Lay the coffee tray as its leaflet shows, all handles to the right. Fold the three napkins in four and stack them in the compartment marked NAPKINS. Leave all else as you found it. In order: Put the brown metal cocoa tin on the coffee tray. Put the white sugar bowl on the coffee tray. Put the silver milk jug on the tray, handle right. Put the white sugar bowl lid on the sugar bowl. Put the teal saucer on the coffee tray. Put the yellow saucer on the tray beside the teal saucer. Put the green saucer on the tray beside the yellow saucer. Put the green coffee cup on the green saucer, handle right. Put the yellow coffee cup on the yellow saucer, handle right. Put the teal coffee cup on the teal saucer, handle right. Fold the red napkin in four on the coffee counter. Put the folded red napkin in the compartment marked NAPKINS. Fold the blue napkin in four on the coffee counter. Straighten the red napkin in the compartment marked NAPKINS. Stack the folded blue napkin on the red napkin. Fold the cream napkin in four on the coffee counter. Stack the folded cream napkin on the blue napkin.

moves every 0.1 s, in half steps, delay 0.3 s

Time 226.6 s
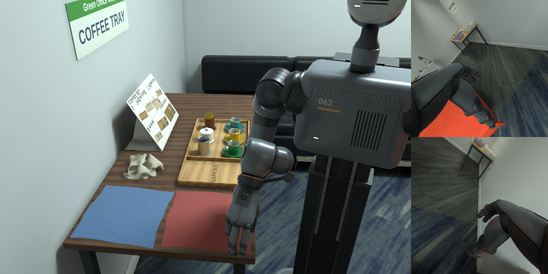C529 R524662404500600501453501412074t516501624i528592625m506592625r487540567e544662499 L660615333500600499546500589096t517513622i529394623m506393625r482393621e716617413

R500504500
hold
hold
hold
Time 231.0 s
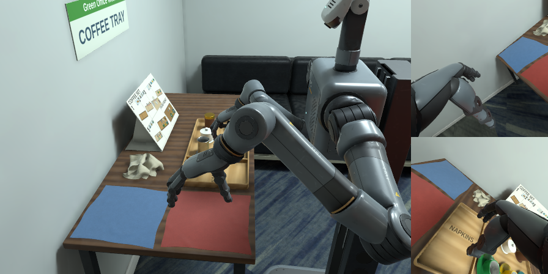C529 R522666550501600500401501517074t516501624i528592625m506592625r487540567e616670561 L497619399499600499599500484096t517513622i529394623m506393625r482393621e590624370

B528501497
B526500491
R492504501 B514500489
hold
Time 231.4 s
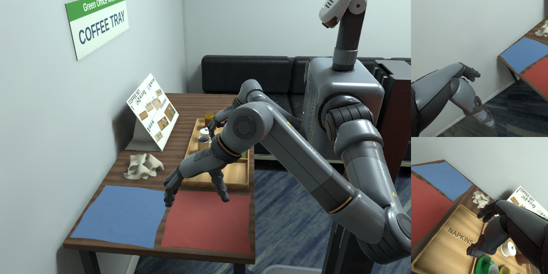C529 R517666550500600500401500515074t516501624i528592625m506592625r487540567e612670562 L494619398499600499599501485096t517513622i529394623m506393625r482393621e587624370

hold
hold
hold
hold
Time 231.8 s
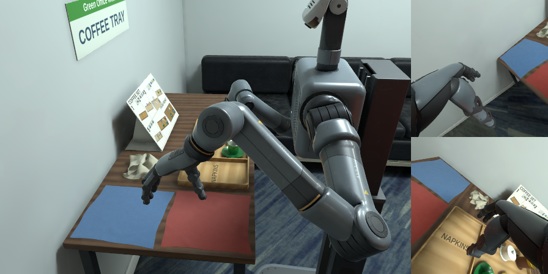C529 R511667553501600500402501518074t516501624i528592625m506592625r487540567e606670563 L484620402500600499598500483096t517513622i529394623m506393625r482393621e577624372

hold
hold
hold
hold
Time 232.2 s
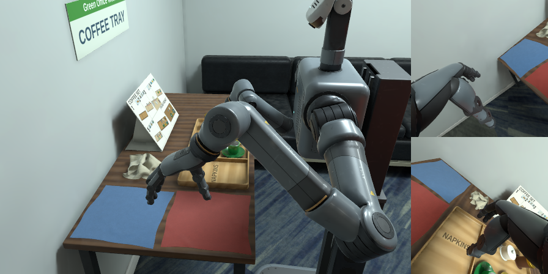C529 R511667552501600500402501517074t516501624i528592625m506592625r487540567e607670563 L485620401500600499599500483096t517513622i529394623m506393625r482393621e578624372

hold
L496508499
L498526498500498498500e505514505
L500554498499494496500e508530513
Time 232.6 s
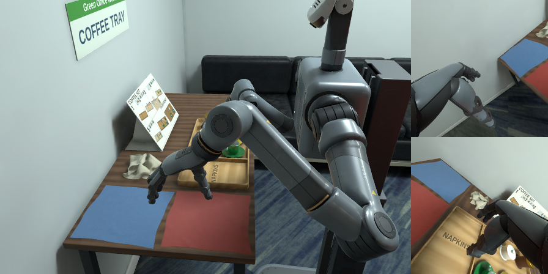C529 R512666552500600500401500517074t516501624i528592625m506592625r487540567e606670563 L486619401499600499599501483096t517513622i529394623m506393625r482393621e578624372

L500582498499494494500e514546520
L499606506499494492500e519560529
L503624520499494492500e525570540
L512634536499496492500e531576551
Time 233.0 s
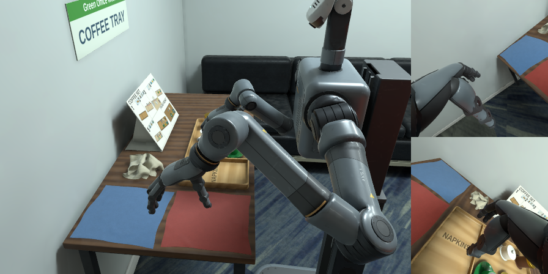C529 R512666552501600500401501517074t516501624i528592625m506592625r487540567e606670563 L485628400502600499599498486096t517513622i529394623m506393625r482393621e579627373

L522634559499498492500e535578563
L528624580499502496500e535576573
L529608600502504498500e536572581
L531586612502506502500e535562585
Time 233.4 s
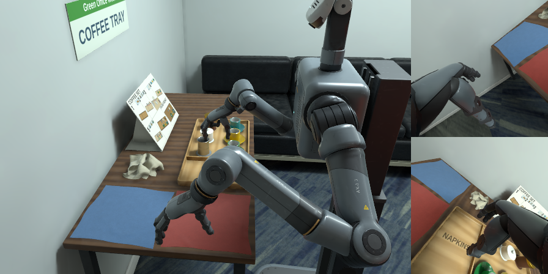C529 R512666552501600500402501517074t516501624i528592625m506592625r487540567e606670563 L487656406508600498599492490096t517513622i529394623m506393625r482393621e585642382

L530560617503506506500e535552587
L528536615505506507500e531542584
L524516603505506507500e525530577
L517502586506506509500e521522565
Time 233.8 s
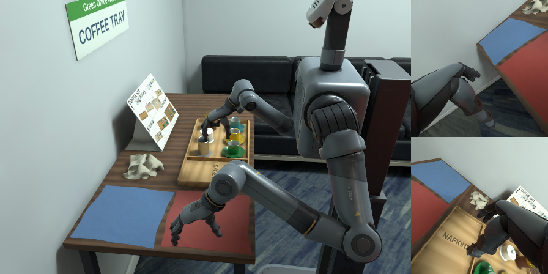C529 R512666552501600500402501517074t516501624i528592625m506592625r487540567e606670563 L494678429509600499599491486096t517513622i529394623m506393625r482393621e593658399

L511496565505504507500e517516550
L509494541505502505500e510508533
L503496520e505504515
L501498506e501502506
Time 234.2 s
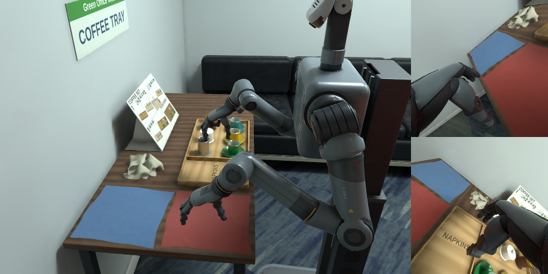C529 R512666552501600500402501517074t516501624i528592625m506592625r487540567e607670563 L498681450502600503598498482096t517513622i529394623m506393625r482393621e599665416

hold
hold
hold
Rt500499500i500502500m500501500r500500501
Rt500495500i501506500m500504500r500499512
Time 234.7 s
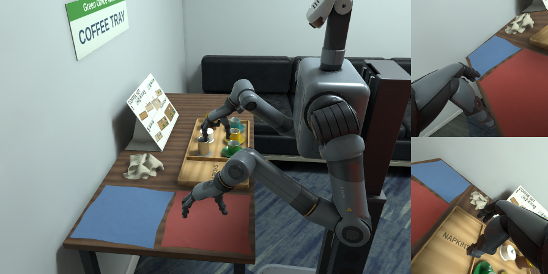C529 R512666552501600500402501517074t516501624i528592625m506592625r487540567e606670563 L499680455501600504598500481096t517513622i529394623m506393625r482393621e600666421

Rt500490499i501509500m500510500r500508535
Rt501488498i501509499m500513499r497542552
Rt501491498i501506499m500511499r496559541
Ri500505499r495555517
Rm500502500r498526501
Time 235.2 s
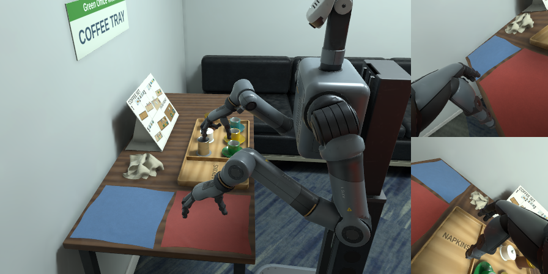C529 R512666552501600500402501517089t516494623i528600625m506599625r487541592e606670563 L499680454501600505598500481096t517513622i529394623m506393625r482393621e600666421

Rr499514498
hold
hold
hold
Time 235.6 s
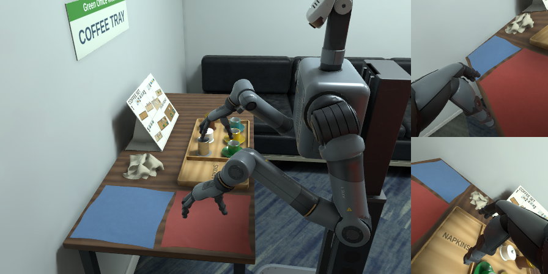C529 R512666552501600500402501517096t517488622i529606623m506607624r483601622e606670563 L499680454501600505598500481096t517513622i529394623m506393625r482393621e600666421

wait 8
R498508490t500507502i500498501m500498500r500498500 L500506500t500499500i500501500m500502500r500502500
R498516476500498500500t500514502i499493501m500492500r501493500 L500512500t500493502i499507501m500507500r501507500
R496522466498498500500t500518501i499489501m500488500r501489500 L500518500t500489501i499511501m500512500r501512500
R495526458498496500500i499488500m500488500r501489499 L500520502t500486501i499514501m500512500r501512500
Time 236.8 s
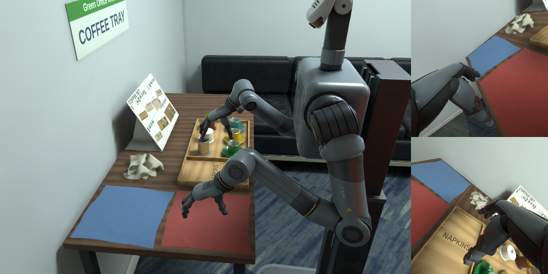C529 R512666552501600500402501517096t517487622i529606623m506607624r482607621e606670563 L499680454501600505598500481096t517513622i529394623m506393625r482393621e600666421

R494530454t500511500i499488500m500488500r501489500 L500524502t500487500i499513500m500512500r501512500
R494530452498496500500t499512500i499488500m500488500r501489500 L500526500t500488500i499512500m500512500r501512500
R494532452t499509500i499488500m500488500r501488500 L500530500t500487500i499511500m500512500r501512500
R494532454498496502500t500506500i499488500m500488500r501489500 L500530502t500487500i499511500m500512500r501512500
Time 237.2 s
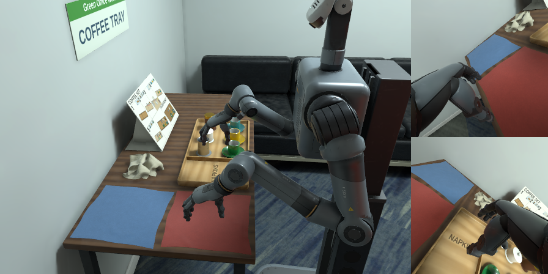C529 R511671545501600499401501515074t517505623i528594625m506595624r483596621e608670561 L499684455501600505598500481080t517502624i528406625m506404625r483405621e601666421

R494530452t500503500i500495500m500495500r501490500e502500500 L500530502t500496500i500502500m500501500r501506500
R494530452498496500500i500496500m500495500r500495500e494498511 L500530502t501486498i499508499m500503499r500505500
R494532454496496501500t500498500i500499500m500499500r500496500e489498516 L500532502t500499500i500503500m500504500
R494532454t500502500i500497500m500498500e493500505 L500530502t500499500m500505500
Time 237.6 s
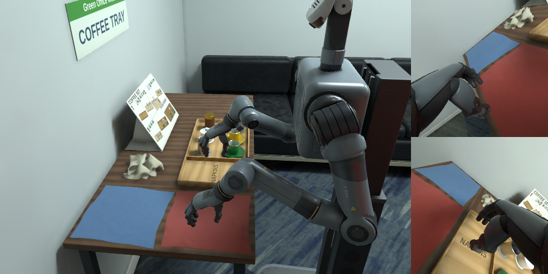C529 R510678535500600498401500513048t517516623i526579625m506581625r484582621e609670559 L499690455501600504598500481050t517486624i526421625m506419625r484420621e604665421

R495534456498496500500t500501500i500499500m500498500r500499500 L500530500t499499500i500501500m500501500
R495538458t500503500i500498500m500499500 L500530500t499501500i500499500m500501500
R496544466498498500500t501508499i500495499m500497499 L500532502m500501500
R498548474t500501500i500501500m500499500 L500530502i500499500
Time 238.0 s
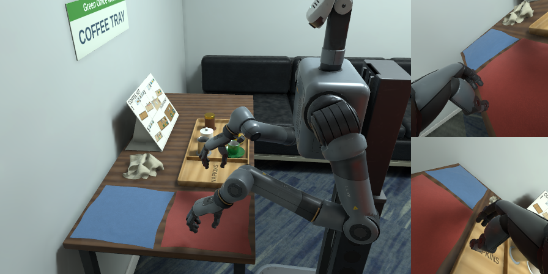C529 R508685524500600497401500511044t517516624i526576625m506577624r485575621e607670561 L499697455501600504598500481039t517480623i526426625m506424624r485424621e606665422

R499552482i500502500 L500528502t500501500
R498554490m500501501 L500526500
R499554496 L500522500
R500550498 L500518500
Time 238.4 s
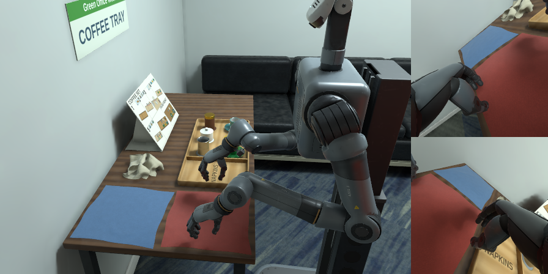C529 R507695517500600496400500509035t517522623i526572624m506574624r485575621e607670559 L499704456501600504598500481040t516481623i526425625m506425624r485424621e607665422

R500540498 L500514502
R502528498 L500510502
R502514500 L500506500
R500504500
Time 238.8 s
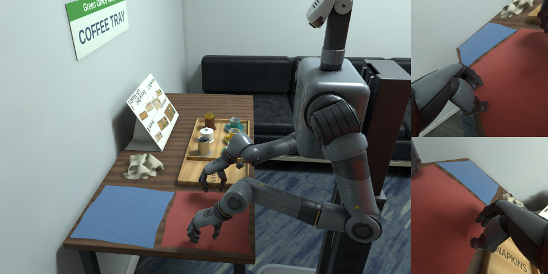C529 R507706515500600496400500509040t517519623i526575625m506575625r485575621e609670559 L499709456501600504598500481040t516481623i526425625m506425624r485424621e607664423

hold
hold
hold
R500500500
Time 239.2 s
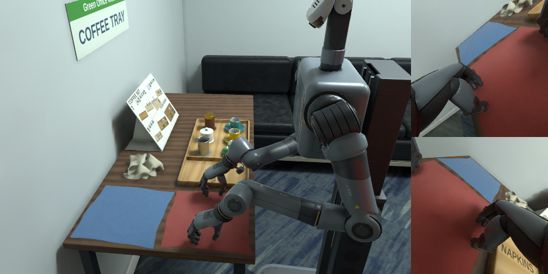C529 R507710515500600496400500509040t517519623i526575625m506575625r485575621e610670559 L499711456501600504598500481040t516481623i526425625m506425624r485424621e607664423

R500502500 L500502500
R500504500 L500506500
R500506500 L500506500
R500506500 L500506500
R500506500 L500506500
R500506500 L500508500
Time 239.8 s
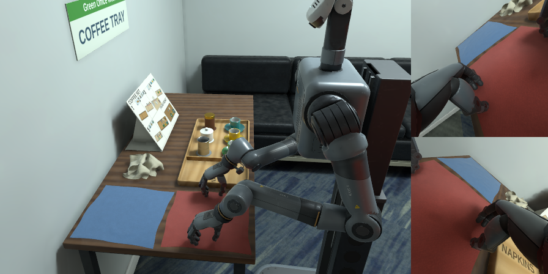C529 R507711515500600496400500509040t517519623i526575625m506575625r485575621e610670559 L499711456501600504598500481040t516481623i526425625m506425624r485424621e607664423

R500506500 L500508502
R500506500 L500506502
R500506500 L500506500
R500506500 L500506500
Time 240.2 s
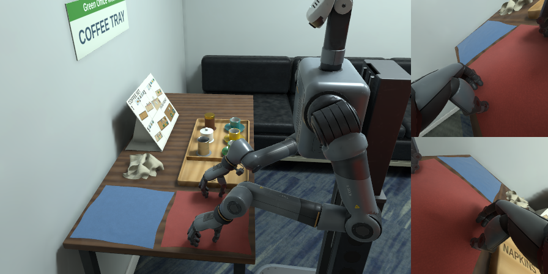C529 R507712515500600496400500509040t517519623i526575625m506575625r485575621e610670559 L499713456501600504598500481040t516481623i526425625m506425624r485424621e607665423

R502506500 L500508500
R502506500
hold
Lm500499501
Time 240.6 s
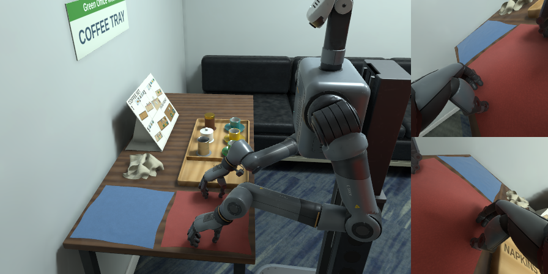C529 R507713515499600496400500509039t517519623i526575625m506575625r485575621e610670559 L499714456500600504598501481040t516481623i526425625m506425624r485424621e607665423

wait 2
Rt500505500i500495500m500495500r500495500 Lt500495500i500505500m500504501r500505500
hold
R500508500t500505500m500495500r500495500 Li500505500r500505500
Rt500504500i500496500m500496500r500495500 Lt500496500i500505500m500504500r500505500
R500506500t500504500i500496500m500496500r500495500 Li500505500m500504500r500505500
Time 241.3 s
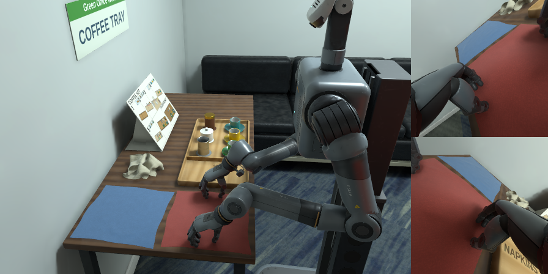C529 R507713515499600496400499509035t517521624i526573625m506573624r485573621e610670559 L499714456500600504598501481036t516480623i526427625m506427624r485427621e607665423

Rt500505500i500496500m500496500r500495500 Lt500496500i500505500m500504500r500505500
Rt500505500i500496500m500496500r500494500 Li500505500m500504501r500505500
Rt500505500i500496500m500496500r500494500 Lt501496500i500505500m500504501r500505500
Rt500505500i500495500m500496500r500494500 Lt501495500i500505500m500504501r500505500
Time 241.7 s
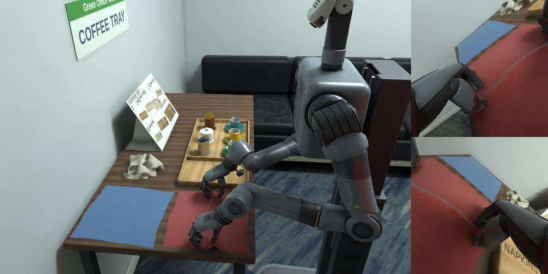C529 R507713515500600496400500509027t517524624i525568625m506568624r486567621e610670559 L499714456500600504598501481027t516476623i525434625m506432624r486433621e607665423

Rt500506500i500495500m500496500r501494500 Lt500495500i500505500m500504500r500505500
Rt500506499i500495500m500496500r501494500 Lt500495500i500505500m500504500r500505500
Rt500507499i500495500m500496500r501494500 Lt500495500i499505500m500504500r500506500
Rt500506500i500495500m500496500r501494500 Lt500495500i499506500m500504500r501506500
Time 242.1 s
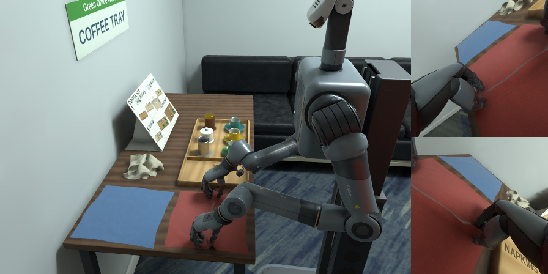C529 R507713515500600496400500509019t516527624i525562625m506563624r486559621e610670559 L499714456500600504598501481018t517472624i525440625m506437624r486439621e607665423

R500504500i500495500m500496500r501494500 Lt500495500i499506500m500504500r501506500
Rt501505500i499495500m500496501r500495499 Lt500496500i499506499m500504500r501506500
R500506500t501506500i499494500m500496501 Lt500495500i499506499m500504501r500505500
Rt500506499i499494499m500495500 Lt500498500m500504501
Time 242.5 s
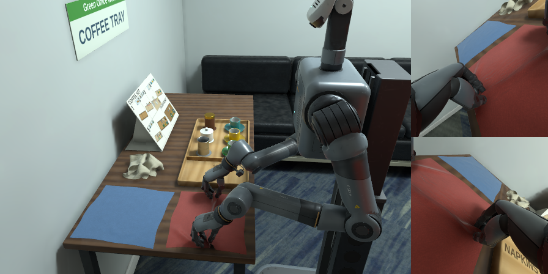C529 R507713515500600496400500509007t516534624i524556625m506558624r487552622e610670559 L499714456500600504598501481007t517467624i524446625m506441624r487446621e607665423

Rt500507499i499493498m500495500r500499500 Lm500505500
Rt500502499i500496499m500494500 Lt500497499i500503499m500501500
R500508502t501505499m500499500 Lt500492498i500504498m500501499
R500508502t501510497i499494498m500499499 Lt501488497i499507498m500501499
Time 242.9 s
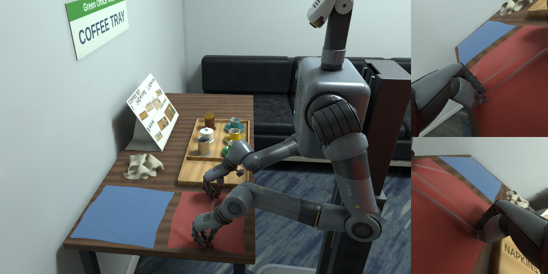C529 R507713514499600496400500509000t516536624i524553625m506553625r487548621e610670559 L499713456500600504598501481003t517466624i524448625m506446625r487452621e607665423

Rt502515496i499492497m500499498 Lt501486496i499508497m500502499
Rt502515496i499491497 L500506498
Rm500497499 L500506498
hold
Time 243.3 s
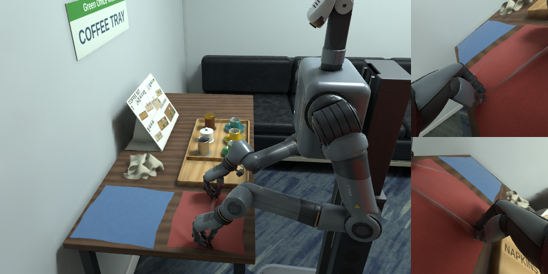C529 R507713514499600496400500509000t516536624i524552625m506551625r487548621e610670559 L499714456500600504598500481000t517464624i524448625m506447624r487452621e607665423

hold
L500508498
R500506502
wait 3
R500508502
L500506500
hold
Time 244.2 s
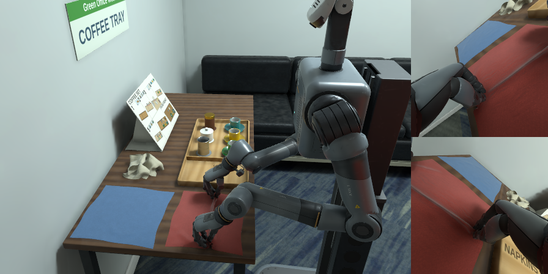C529 R507713514499600496400500509000t516536625i524551625m506552625r487548621e610670559 L499714456501600505598500481000t517463624i524449625m506448624r487452621e607665423

hold
L498508498
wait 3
L500506498
hold
hold
R500500502t502515495 L500498498
R500492502 L500490498
R498480500m500496498 L500480500
R500472500 L500472500
R500468500 L500468500
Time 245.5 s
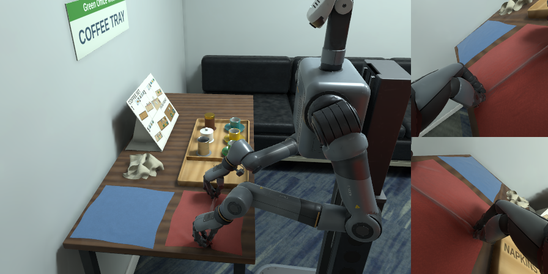C529 R507713515500600496400500509000t516537624i524551625m506552625r487548621e610670559 L499713456501600504598500481000t517462623i524449625m506448624r487452621e607665423

R500468500 L500468500
R500470500 L500468500
R500470500 L500470500
R500470500 L500470500
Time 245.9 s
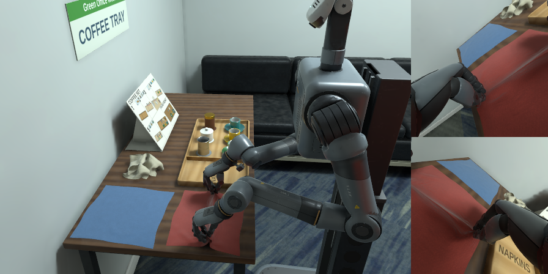C529 R507707515500600496400500509000t516537624i524551625m506552625r487548621e609670558 L499707456501600504598500481000t517462623i524449625m506448624r487452621e607665423

R500476500 L502474500
R500486500 L500486500
L500496500
hold
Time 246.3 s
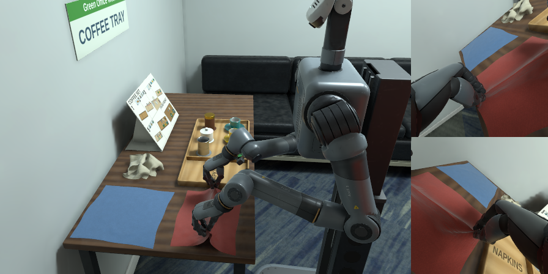C529 R507700515500600496400500509000t516537624i524551625m506552625r487547621e609670557 L499700456501600504598500481000t517462623i524449625m506448624r487452621e606665422

hold
R500486502e489500518 L500486500
R500472502e481500521 L500472500
R500462502e479500520 L500462500
R500458500e480500512 L500458500
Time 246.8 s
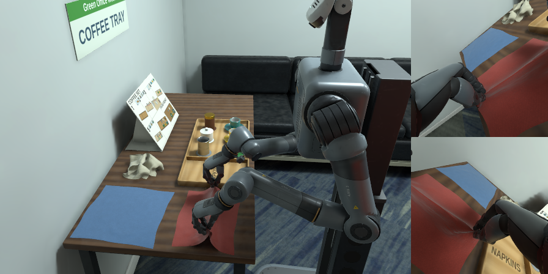C529 R507699515500600496400500509000t516537624i524551625m506552625r487548621e608670557 L499699456501600504598500481000t517462623i524449625m506448624r487452621e606665422

R500456500 L500456498
R498454502 L498454498
R494454503 L494454499
R490456504500498500500e467500508 L490456502
